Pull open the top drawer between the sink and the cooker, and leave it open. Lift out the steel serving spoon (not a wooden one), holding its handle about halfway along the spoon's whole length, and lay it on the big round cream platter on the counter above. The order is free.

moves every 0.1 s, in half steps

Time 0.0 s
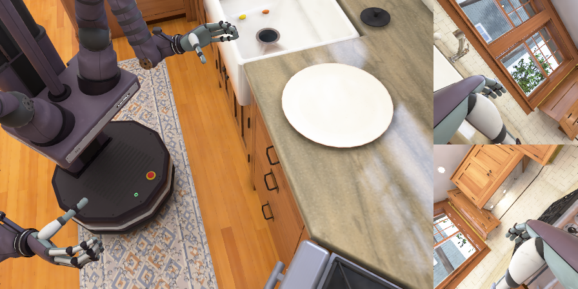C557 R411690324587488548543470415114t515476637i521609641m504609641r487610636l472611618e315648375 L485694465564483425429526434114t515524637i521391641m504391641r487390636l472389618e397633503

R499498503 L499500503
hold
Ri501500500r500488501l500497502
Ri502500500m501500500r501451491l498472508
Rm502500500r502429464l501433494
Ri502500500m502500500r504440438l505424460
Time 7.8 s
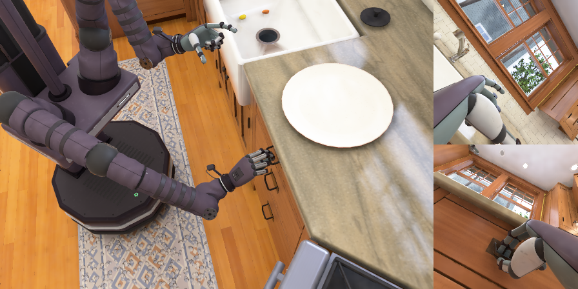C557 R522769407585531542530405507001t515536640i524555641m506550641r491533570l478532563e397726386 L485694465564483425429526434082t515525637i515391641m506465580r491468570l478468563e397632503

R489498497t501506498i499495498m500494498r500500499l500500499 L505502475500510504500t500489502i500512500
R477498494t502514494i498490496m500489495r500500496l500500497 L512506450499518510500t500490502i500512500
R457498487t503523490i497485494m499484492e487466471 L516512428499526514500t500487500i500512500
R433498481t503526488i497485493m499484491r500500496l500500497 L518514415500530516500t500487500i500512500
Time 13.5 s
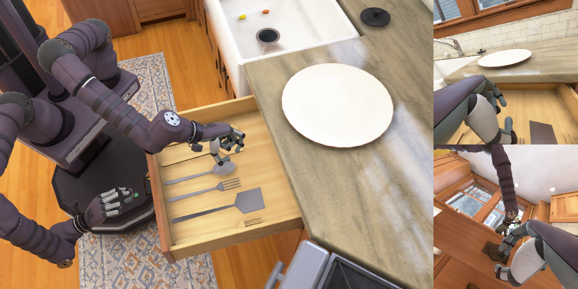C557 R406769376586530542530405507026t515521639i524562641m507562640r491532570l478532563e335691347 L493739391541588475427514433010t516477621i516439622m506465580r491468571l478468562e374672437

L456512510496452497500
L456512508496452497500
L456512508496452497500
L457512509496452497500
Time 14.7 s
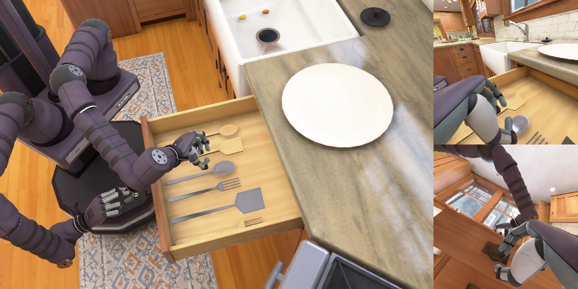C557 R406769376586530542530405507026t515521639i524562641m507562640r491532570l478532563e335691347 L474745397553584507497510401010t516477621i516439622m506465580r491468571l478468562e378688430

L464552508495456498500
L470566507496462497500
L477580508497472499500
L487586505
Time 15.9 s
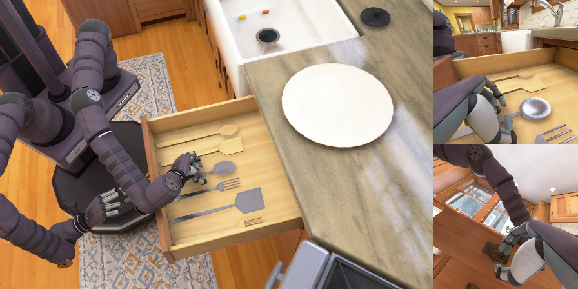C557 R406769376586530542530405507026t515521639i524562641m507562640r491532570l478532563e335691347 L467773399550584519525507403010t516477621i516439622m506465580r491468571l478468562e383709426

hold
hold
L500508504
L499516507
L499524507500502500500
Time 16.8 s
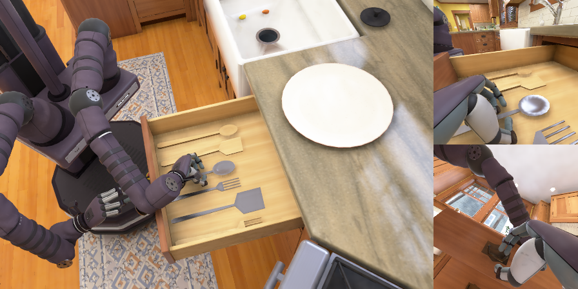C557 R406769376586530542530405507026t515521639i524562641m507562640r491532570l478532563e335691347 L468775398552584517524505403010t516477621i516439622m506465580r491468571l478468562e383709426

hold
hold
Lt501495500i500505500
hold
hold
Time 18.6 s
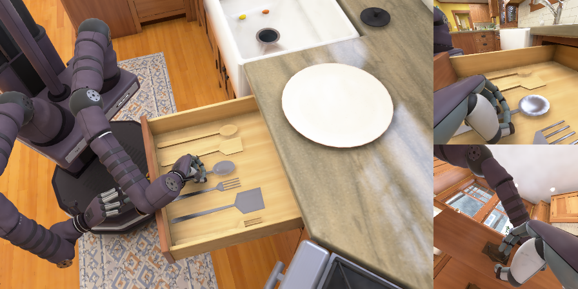C557 R406769376586530542530405507026t515521639i524562641m507562640r491532570l478532563e335691347 L468775398552584517524505403000t517465622i518453624m506465580r491468571l478468562e383710426

Lt500499499i501504498m500499499r500500498l500500499
Lm500500496r500500496l500499497
Lm501500496l500500497
L497514511502498504500t500500499i500501499l500500498
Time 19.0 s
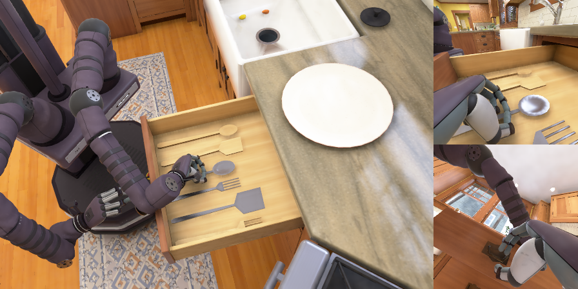C557 R406769376586530542530405507026t515521639i524562641m507562640r491532570l478532563e335691347 L468775398552584517524505403000t517466622i519454623m506465577r491468567l478468560e383710426

L499500510498498505500t500505501i500495499m500500501r500500501l500500501
L499492510493498508500t499509501i499487500m500500503r500500503l500500503
L501486511490498510500t499508499i499485500m500500504
L502484508486500508500t499508500i498490500r500500502
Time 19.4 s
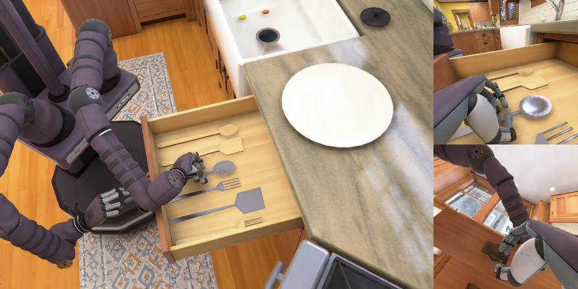C557 R407769376586530542530405507026t515521639i524562641m507562640r491532570l478532563e335691347 L468775399548587515524503403006t516474622i518441623m506465579r491468569l478468562e383707426

R499498503 L498492505489500506500t499504499
R498500501 L498502505493500504500t500503500i498499500
L499508503
L499514503
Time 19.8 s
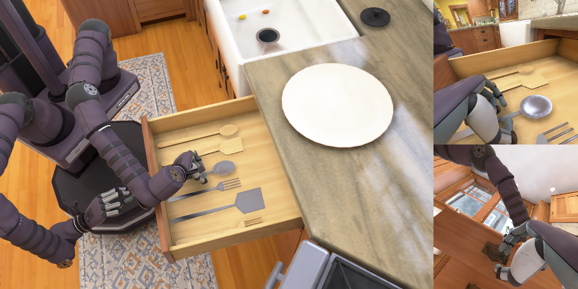C557 R406769376586530542530405507026t515521639i524562641m507562640r491532570l478532563e335691347 L468774399546588512524500403011t516478621i516439623m507465580r491468570l478468562e383703427

L499518503
L499518503
L499516503
hold
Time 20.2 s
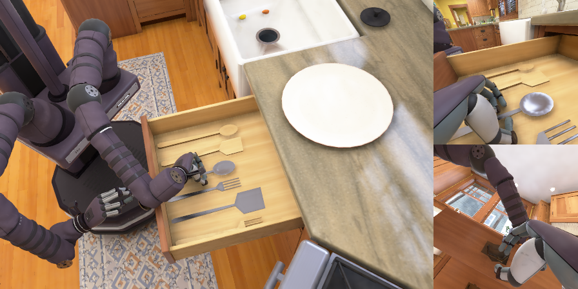C557 R406769376586530542530405507026t515521639i524562641m507562640r491532570l478532563e335691347 L468777399546588512524500403011t516478621i516439623m507465580r491468570l478468562e383705427

L499506503
hold
L499502503t500495500i500505500
hold
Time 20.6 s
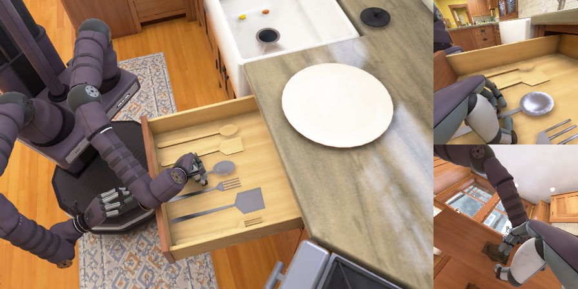C557 R406769376586530542530405507026t515521639i524562641m507562640r491532570l478532563e335691347 L468778399546588512524500403008t516476622i516440623m507465580r491468570l478468562e383705426

hold
Li500505500
Lt500499500i501505500
Lt500499500i501505500
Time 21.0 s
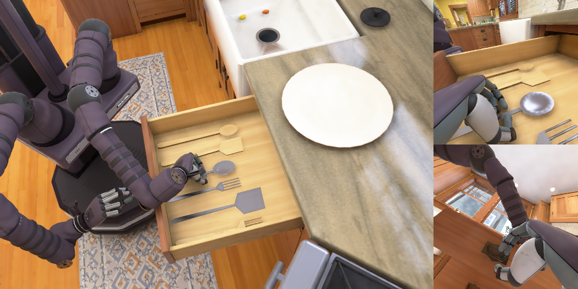C557 R406769376586530542530405507026t515521639i524562641m507562640r491532570l478532563e335691347 L468778399546588512524500403002t516472622i517446623m507465580r491468570l478468562e383705426

Lt501497500i501505500
Lt500496500i500505500
Lt500496500i500505500
Lt499502500i500505500
Lt500499499i501503498m500500499r500500499
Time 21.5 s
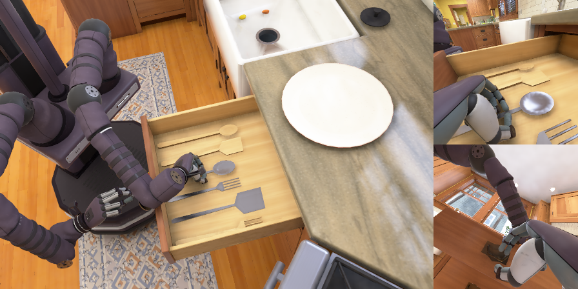C557 R406769376586530542530405507026t515521639i524562641m507562640r491532570l478532563e335691347 L468778400546588512524500403000t516471622i517451624m507465580r491468570l478468562e383705426

Lt500497498i501504497m500500496r500499497l500500497
Lt501494498i501504497r500500496
Lt501494498i501506497m500500496r500500496l500500497
Lm500500496r500499496l500499497
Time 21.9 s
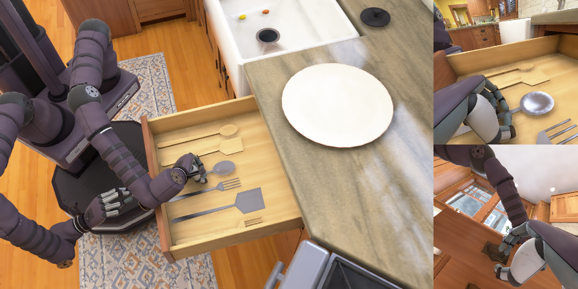C557 R406769376586530542530405507026t515521639i524562641m507562640r491532570l478532563e335691347 L468778399546588511524500403000t517470621i518451623m507465575r491468565l478468559e383705426

Lt501493498i501507496m500500496r500499496l500499497
Lm500500496r500499497l500499497
Lt500492497i501508495m500500496r500499497l500499497
hold
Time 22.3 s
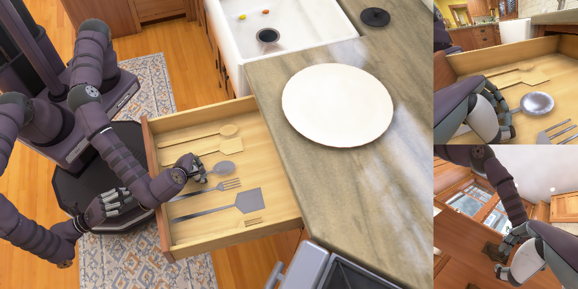C557 R406769376586530542530405507026t515521639i524562641m507562640r491532570l478532563e335691347 L468778399546588511524500403000t516470622i517451623m507465570r491466561l478466555e383705426

L499498503t501491496i502510494m500499497r500499497l500499498
L499490503
L499482503t501490496m500499498r500499498l499499498
L501474502t501493497i502507496m500499498r500498498
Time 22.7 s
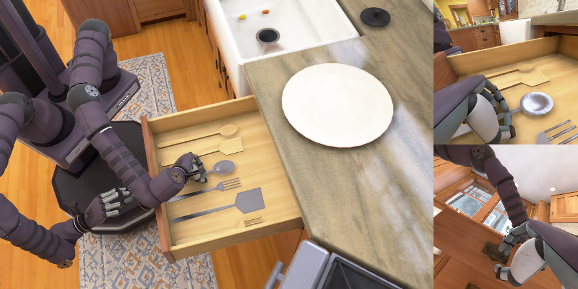C557 R406769376586530542530405507026t515521639i524562641m507562640r491532570l478532563e335691347 L468777399545588512524500403000t517470622i517451623m507464567r491465559l478466553e383705427

L502462504t501496498i501505497l499499499
L506446503r500499500
L507436505
L507440505m500500501r500501501
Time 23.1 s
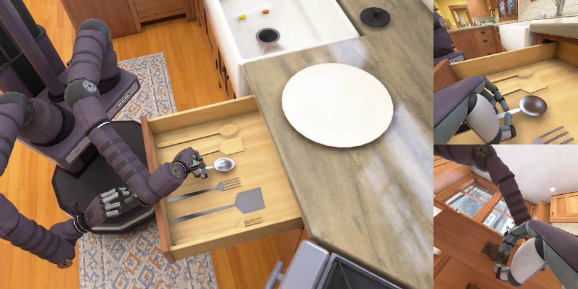C557 R406769376586530542530405507026t515521639i524562641m507562640r491532570l478532563e335691347 L468769400545588511524500403000t518470622i517451623m507463566r491463558l477465552e383701427

L505456504
L502474504
L501488502t499495498i501506497
Lt499494497i501507496m500499499
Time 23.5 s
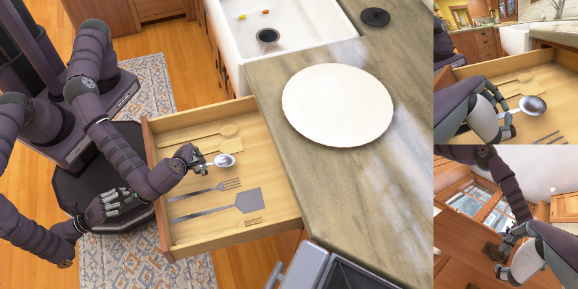C557 R406769376586530542530405507026t515521639i524562641m507562640r491532570l478532563e335691347 L469764400545588512524500403000t517470622i517451623m507463567r491464558l477465552e383698428

Lt500493497r500499499
Lt500492497i502508495
L499498503t500490496i502510494
R508498507 L504490503
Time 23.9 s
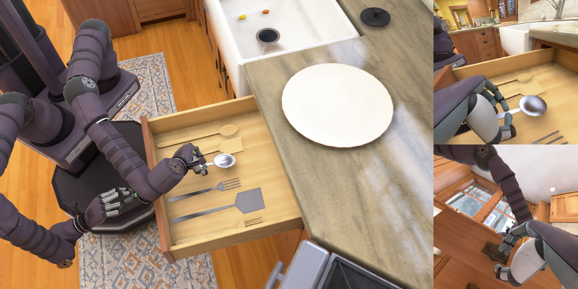C557 R406769376586530542530405507026t515521639i524562641m507562640r491532570l478532563e335691347 L469764400545588512524500403000t517470622i517451623m507462566r491463557l477465552e383698428

R519498510 L510480506
R543496520 L523458508
R563496528 L534440513
R586496538 L545418517
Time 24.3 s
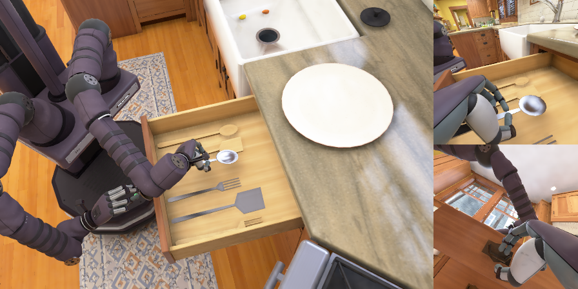C557 R413769378586530542530405507026t515521639i524562641m507562640r491532570l478532563e338691348 L473758401545588512524500403000t517470622i517451623m507462566r491463557l477465552e385696428

R597496541 L552404517
R579496537 L558394519
R547496525 L561392520
R509498509 L561392520
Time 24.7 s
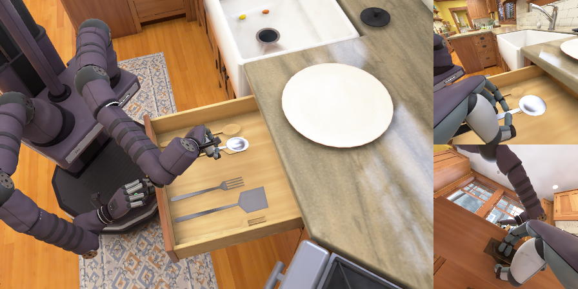C557 R425768383586530542530405507025t515521639i524562641m506560639r491532570l478532563e344693349 L482741403545588511524500403000t517470622i517451623m507462566r491463557l477465552e393692431

R481498499m500503502 L561392520
R468498495m500503502 L562394523499502498500
R468498495m500501500 L566398526501506497500
R475498495 L575408534501514497500
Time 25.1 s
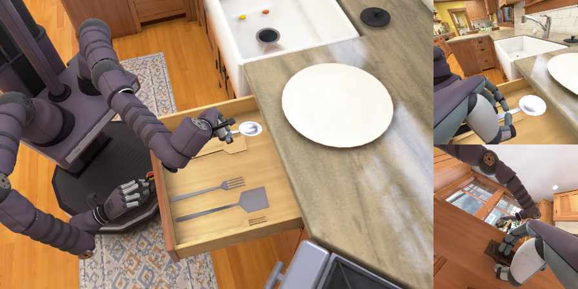C557 R421768382586530542530405507026t515521639i524562641m506563641r491532570l478532563e342692349 L492725405546588511523500403000t517470622i517451623m507462566r491463557l477465552e405691436

R479500495m500499499 L585422540503522496500
R479500495 L595438549502532495500
R478498496 L599454553502540492500e495456512
R470498491 L595472554502544492500
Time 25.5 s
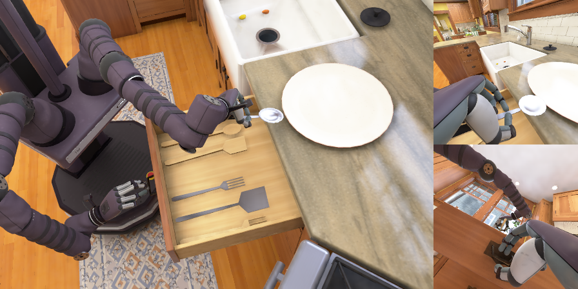C557 R418768381586530542530405507026t515521639i524562641m506562640r491532570l478532563e341692348 L508715412549587504506501400000t517470622i517451623m507462566r491463557l477465552e411688440

R463498486 L589484552502544492500
R454500477 L587492553502546492500
R447500474 L587496553502548492500
R451500476 L588496555502548492500
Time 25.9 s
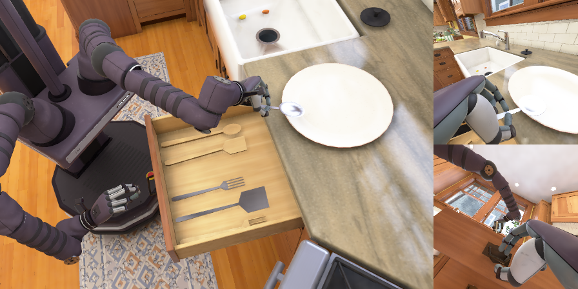C557 R410768378586530542530405507026t515521639i524562641m506562640r491532570l478532563e337691348 L523714418551585492481503402000t517470622i517451623m507462566r491463557l477465552e408680441

R461498482 L587498553502548492500
R476498490 L587498553501546490500
L588502550501546490500
L591504546501548490500
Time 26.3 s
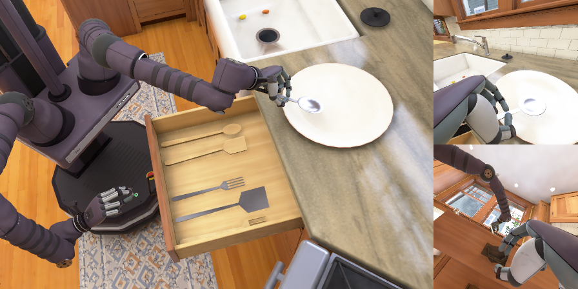C557 R406768376586530542530405507026t515521639i524562641m506562640r491532570l478532563e334690347 L538714425551584480456505410000t517470622i517451623m507462566r491463557l477465552e409675445

L593506543502548492500
L598510538502550492500
L599514533502550492500
L600520526501550490500
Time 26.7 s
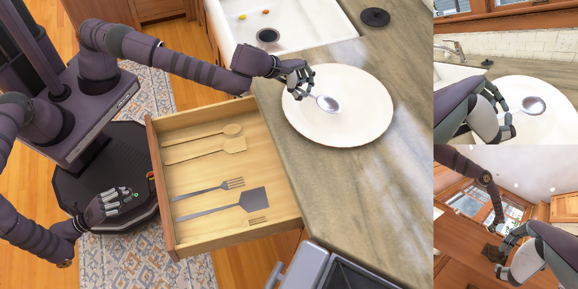C557 R406768376586530542530405507026t515521639i524562641m506562640r491532570l478532563e334690347 L553715429547582468434509425000t517470622i517451623m507462566r491463557l477465552e418673452

L600522521500550491500
L596524514500548491500
L590524511500544491500
L572520507501536493500
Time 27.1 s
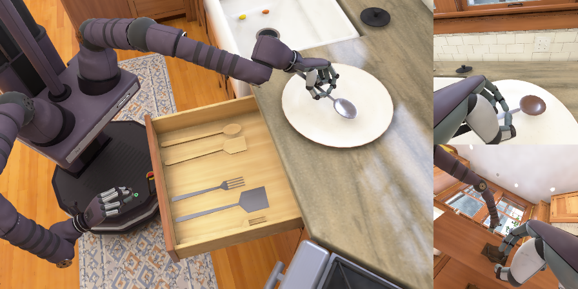C557 R406768376586530542530405507026t515521639i524562641m506562640r491532570l478532563e334690347 L568719430541581458418513445000t517470622i517451623m507462566r491463557l477465552e432677462

L552514504499526494500
L529506503
Lt499489495
hold
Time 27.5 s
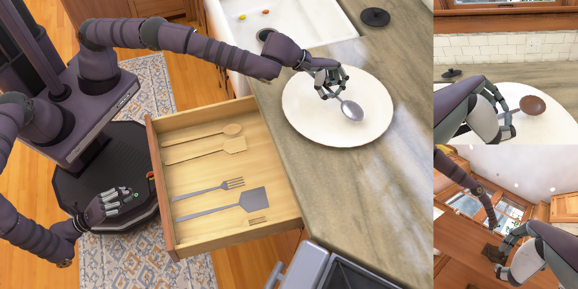C557 R406768376586530542530405507026t515521639i524562641m506562640r491532570l478532563e334690347 L574721430539580455414514452000t517470622i517451623m507462566r491463557l477465552e439682468

hold
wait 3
L498500501
L497500499
hold
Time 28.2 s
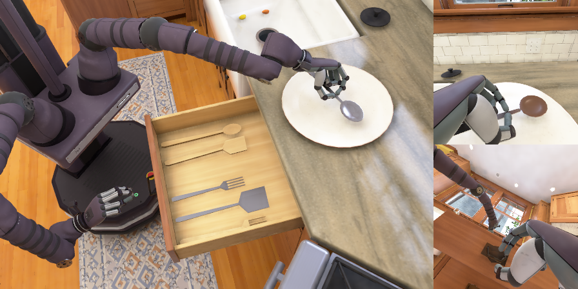C557 R406768376586530542530405507026t515521639i524562641m506562640r491532570l478532563e334690347 L574721430539580454414514452000t517470622i517451623m507462566r491463557l477465552e439682468

hold
hold
L497510504
L499522503
L500536504
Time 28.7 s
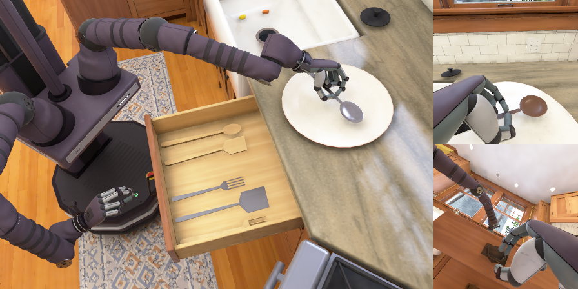C557 R406768376586530542530405507026t515521639i524562641m506562640r491532570l478532563e334690347 L573722430539580454414514452000t517470622i517451623m507462566r491463557l477465552e439682467

L502542504
L500540504
L499536503
L498528501
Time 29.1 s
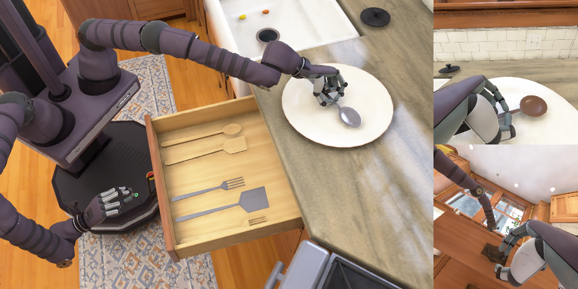C557 R406768376586530542530405507026t515521639i524562641m506562640r491532570l478532563e334690347 L574729430539580454414514452000t517470622i517451623m507462566r491463557l477465552e439684466

L499524503
L498516501
hold
hold
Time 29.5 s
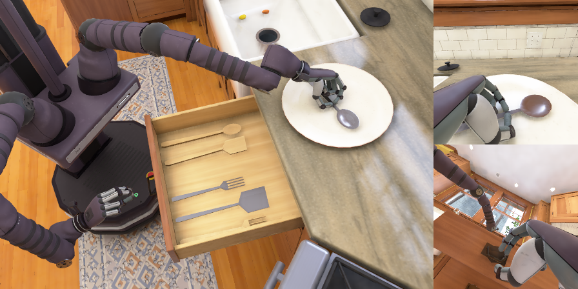C557 R406768376586530542530405507026t515521639i524562641m506562640r491532570l478532563e334690347 L574731430539580454414514452000t516470622i517450623m507462566r491463557l477465552e439685465

hold
hold
hold
Lt500495498i501506497
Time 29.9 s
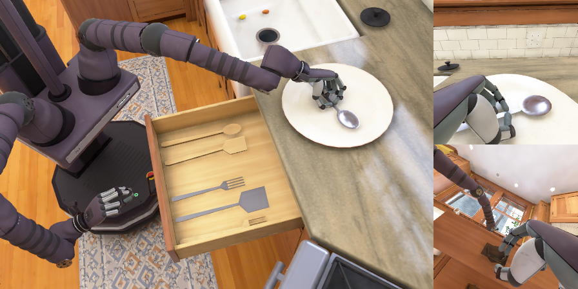C557 R406768376586530542530405507026t515521639i524562641m506562640r491532570l478532563e334690347 L574732430539580454414514452000t517469621i517450624m507462566r491463557l477465552e439685465

Lt499500500i500501500
L499500503t500502500i500498500
Lt499505500i499496499
Lt499510501i499487499m500501503r500502503l500501502
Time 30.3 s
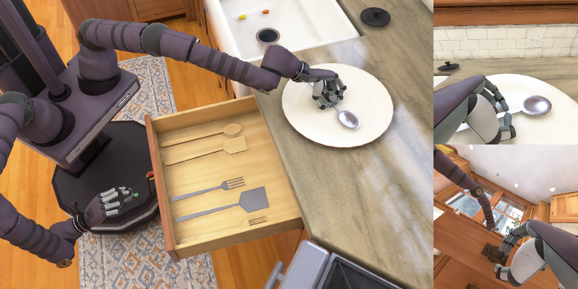C557 R406768376586530542530405507026t515521639i524562641m506562640r491532570l478532563e334690347 L574732430539580454414514452000t517470621i517449624m507462566r491463557l477465552e439685466

Lt499512501m500501507r500502506l501503506
Lt498512502m500501507r500502506l501503507
Lt498509500m500500507r500501507l501502507
L498496501m500501506r500502506
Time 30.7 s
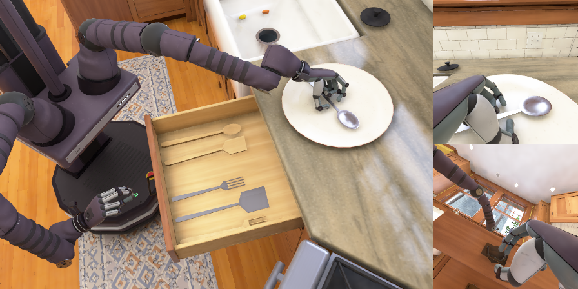C557 R406768376586530542530405507026t515521639i524562641m506562640r491532570l478532563e334690347 L574731430539580454414514452017t517482622i516437623m507463574r491466564l478468559e439685466

L498486501m500501506r500502505l500500503
L496470502
L494452506t499499500r500501502
L480440509t501494501r500500501
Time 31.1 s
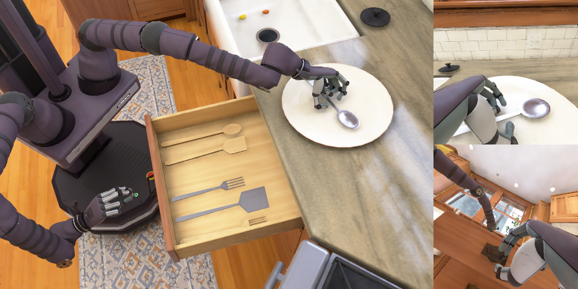C557 R406768376586530542530405507026t515521639i524562641m506562640r491532570l478532563e334690347 L574728430539580454414514452020t515486621i516437623m507464579r491468569l478468562e439684466

L459434517t501493500
L436432525
L414428535
L403428539
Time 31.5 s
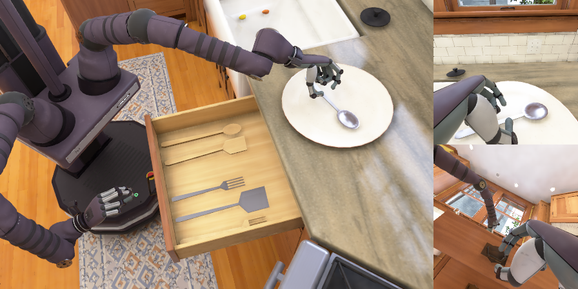C557 R406768376586530542530405507026t515521639i524562641m506562640r491532570l478532563e334690347 L566718433539580454414514452013t516479621i516437623m507464579r491468570l478468562e430670466

L396430540
L408442536
L429456529
L456472519
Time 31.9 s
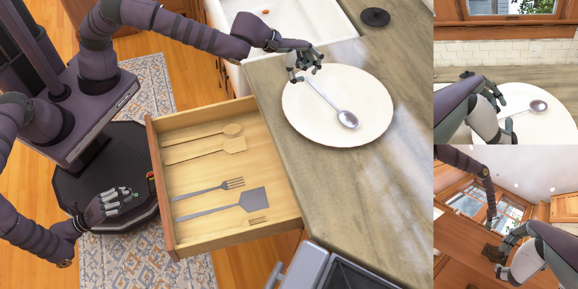C557 R406768376586530542530405507026t515521639i524562641m506562640r491532570l478532563e334690347 L552708439539580454414514452013t516479621i516437623m507464579r491468570l478468562e416655468

L477484512
hold
hold
hold
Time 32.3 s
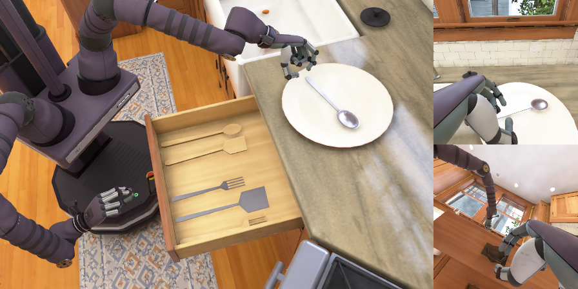C557 R406768376586530542530405507026t515521639i524562641m506562640r491532570l478532563e334690347 L548706441539580454414514452013t516479621i516437623m507464579r491468570l478468562e413653468

hold
hold
hold
hold
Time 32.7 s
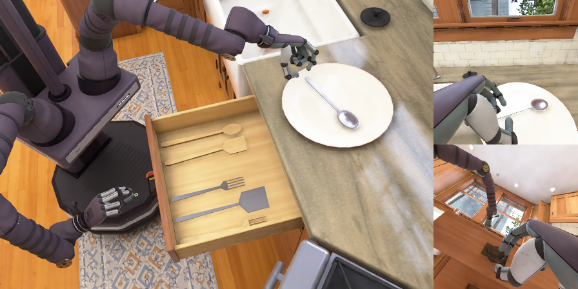C557 R406768376586530542530405507026t515521639i524562641m506562640r491532570l478532563e334690347 L548706441539580454414514452013t516479621i516437623m507464579r491468570l478468562e413653468

hold
hold
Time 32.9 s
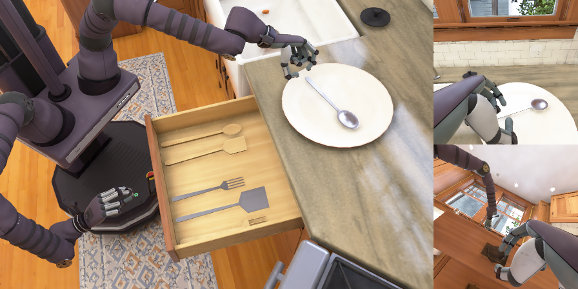C557 R406768376586530542530405507026t515521639i524562641m506562640r491532570l478532563e334690347 L548706441539580454414514452013t516479621i516437623m507464579r491468570l478468562e413653468

hold
hold
hold
hold
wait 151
done
